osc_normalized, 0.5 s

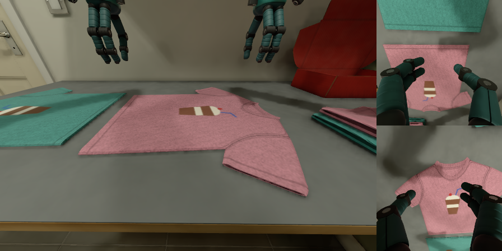R 592 -188 148, 0 1 -100, -100 -1 0, 90, tips 0 -57 146, 12 51 147, -12 51 147. L 569 185 146, 0 0 -100, 100 1 0, 58, tips 0 38 145, 12 -37 146, -12 -37 146. Base. Head 0 31. Camera 189 0 161, 85 0 -52, 0 -100 0

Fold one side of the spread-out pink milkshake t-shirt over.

[0.157, -0.001, -0.196, 0.001, -0.002, 0.023, -0.01, 0.000, 0.078, 0.002, 0.000, -0.051, 0.001, 0.000, -0.051, 0.001, 0.156, 0.001, -0.197, -0.001, -0.006, 0.024, 0.08, 0.000, 0.000, 0.000, 0.000, 0.000, 0.000, 0.000, 0.000, 0.000, 0.000, 0.000, 0.000, 0.000, 0.000]
